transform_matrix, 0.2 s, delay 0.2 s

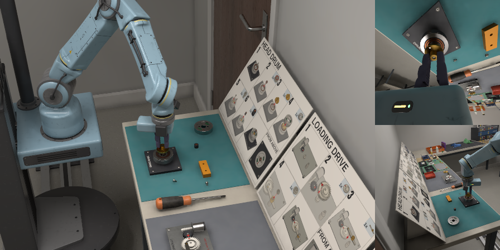R 359 -377 875, 1 0 -100, 93 -37 1, 14. Base. Camera 118 -1781 2006, 17 78 -60, 97 -23 -2
matrix: 0.374 0.927 0.009 0.359 0.927 -0.374 -0.001 -0.377 0.002 0.008 -1.000 0.875; gripper: 0.014
base: 0.000 0.000 0.000

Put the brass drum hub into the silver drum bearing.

matrix: 0.374 0.927 0.008 0.360 0.928 -0.374 -0.001 -0.377 0.002 0.008 -1.000 0.865; gripper: 0.000
